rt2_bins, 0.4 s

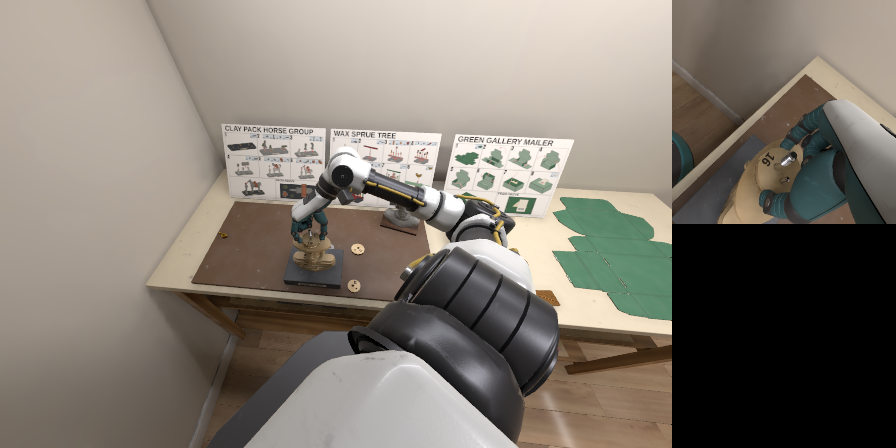R 355 -270 196, -17 11 -98, 58 82 -1, 29, tips 15 16 125, 15 75 125, 6 45 63, -10 43 56, -22 42 51. Base. Head -45 50. Camera 45 -60 694, 45 -45 -77, -71 -71 0

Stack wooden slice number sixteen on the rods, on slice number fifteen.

0 128 128 128 128 128 128 155 128 119 128 127 137 129 128 128 128 128 127 128 128 128 128 128 128 128 128 128
